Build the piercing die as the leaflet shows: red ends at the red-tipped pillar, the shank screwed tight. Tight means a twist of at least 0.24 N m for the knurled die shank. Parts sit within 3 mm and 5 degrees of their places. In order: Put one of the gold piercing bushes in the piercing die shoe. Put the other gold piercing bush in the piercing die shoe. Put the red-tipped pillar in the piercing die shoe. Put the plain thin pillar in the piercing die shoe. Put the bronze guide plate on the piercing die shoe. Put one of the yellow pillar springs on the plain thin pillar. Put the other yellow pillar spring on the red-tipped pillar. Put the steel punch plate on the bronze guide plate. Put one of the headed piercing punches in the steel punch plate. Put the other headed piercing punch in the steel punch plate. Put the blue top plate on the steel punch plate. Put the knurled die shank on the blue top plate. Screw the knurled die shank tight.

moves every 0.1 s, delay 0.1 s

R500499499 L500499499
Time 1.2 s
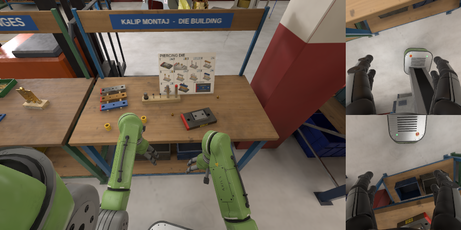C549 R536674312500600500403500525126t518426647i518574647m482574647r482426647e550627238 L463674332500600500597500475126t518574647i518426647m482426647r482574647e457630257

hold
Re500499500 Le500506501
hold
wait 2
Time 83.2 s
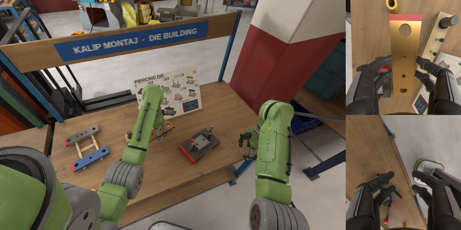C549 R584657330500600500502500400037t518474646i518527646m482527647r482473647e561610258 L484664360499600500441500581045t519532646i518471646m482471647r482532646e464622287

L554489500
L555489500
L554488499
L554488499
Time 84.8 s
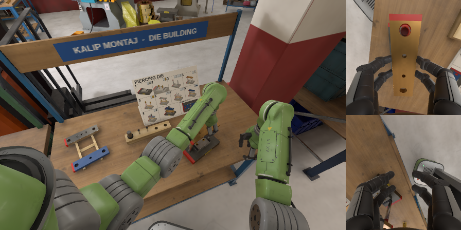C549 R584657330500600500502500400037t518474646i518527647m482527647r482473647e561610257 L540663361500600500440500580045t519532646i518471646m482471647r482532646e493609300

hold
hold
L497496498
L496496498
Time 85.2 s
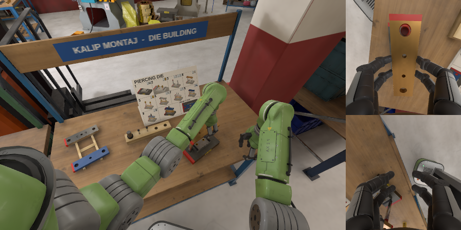C549 R583657330500600500502500400037t518474646i518527646m482527647r482473647e560610257 L540663361500600500440500580045t519532646i518471646m482471647r482532646e492610300

hold
hold
hold
hold
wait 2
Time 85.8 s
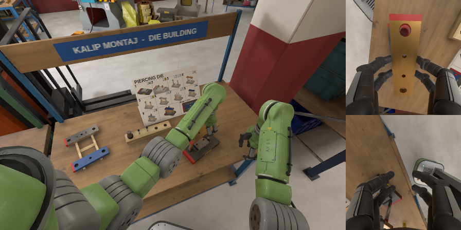C549 R584657330500600500502500400037t518474646i518527647m482527647r482473647e560610257 L540663360500600500440500580045t519532646i518471646m482471647r482532646e492610300

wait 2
L500499499
L502502500
L502502499
L500501499
L499501499
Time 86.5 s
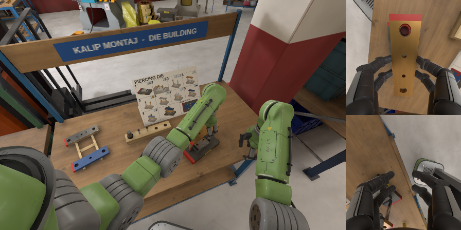C549 R584657330500600500502500400037t518474646i518527646m482527647r482473647e560610257 L540664361500600500440500580045t519532646i518471646m482471647r482532646e493610300

L498503499
L498508498
L498515498
L499521498
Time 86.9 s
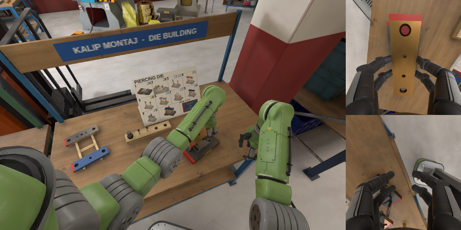C549 R584657330500600500502500400037t518474646i518527646m482527647r482473647e560610257 L540668361500600500440500580045t519532646i518471646m482471647r482532646e493611300

L499525499
L499526499
L499528498t500478494i500530489m500530489r500469491e501502502
L499524498t500492499i500511498m500511498r500489499
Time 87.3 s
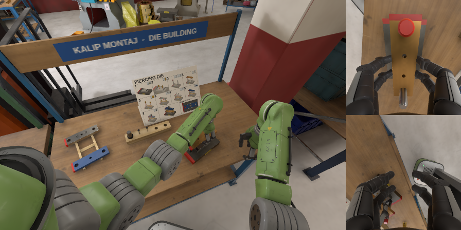C549 R584657330500600500502500400037t518474646i518527646m482527647r482473647e560610257 L540679361500600500440500580045t519532646i518471646m482471647r482532646e492615300

L499517498t500501500i500499500m500499500r500501500
L499507499t500501500
Lt500501499i500498499m500498499r500501499
Lt500502500i500498500m500498500r500501500
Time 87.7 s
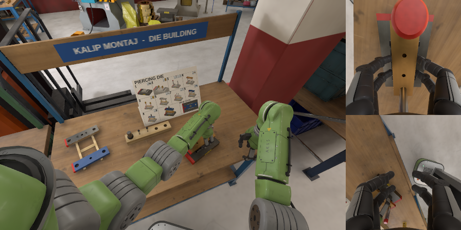C549 R584658330500600500502500400037t518474646i518527646m482527647r482473647e560610257 L541688361500600500440500580050t519534647i518469647m482469647r482534647e493617300

Lt500505500i500493500m500493500r500505500
Lt500508500i500491500m500491500r500508500
Lt500505500r500506500
Lr500503500
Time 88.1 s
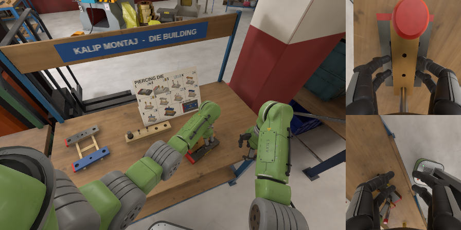C549 R584658330500600500502500400037t518474646i518527647m482527647r482473647e560610258 L541688361500600500440500580060t519539646i518463647m482463647r482538646e493617301

hold
hold
L498490499
L495481501500500499500t500497500i500503500m500503500r500497500
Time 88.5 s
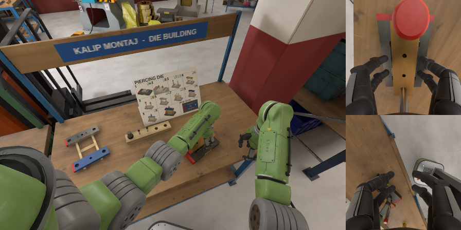C549 R584658330500600500502500400037t518474646i518527647m482527647r482473647e561610258 L541688361500600500440500580066t519541646i518459646m482459647r482541646e493617301

L482480508501501498500t500495500i500505500m500505500r500495500
L466485516502502497500t500495500
L455491523503503496500t500495500i500505500m500505500r500495500
L451496526503503496500i500506500m500506500r500494500
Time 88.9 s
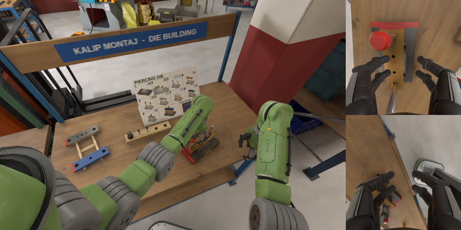C549 R583658330500600500502500400037t518474646i518527646m482527647r482473647e560610258 L531681366503600502441500581057t519537646i518463646m482463647r482537646e487617300

L448499526503503496500t500489498i500516497m500516497r500484497
L448499523503503496500t500498500i500503500m500503500r500497500
L446499516503503496500t500501500i500497500m500497500r500503500
L445498509503503495500t500505501
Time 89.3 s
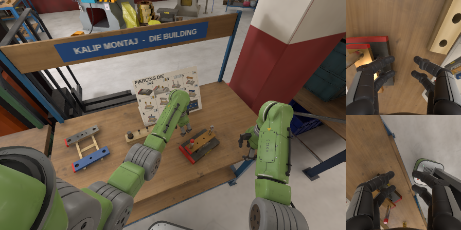C549 R584658330500600500502500400037t518474646i518527646m482527647r482473647e561610258 L511680376510599506445500584041t519530646i518473646m482473646r482528645e477621301

L444498498503503495500i500495501r500504501
L445499486503503495500
L448499475503503496500
L452499467503503496500
